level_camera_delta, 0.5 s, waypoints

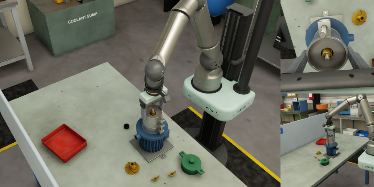R 58 900 896, 0 100 0, -80 0 -60, 86. Base. Camera 1117, 0 66 75, 100 -1 0

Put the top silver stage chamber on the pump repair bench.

R500442500500500500490 B500500500
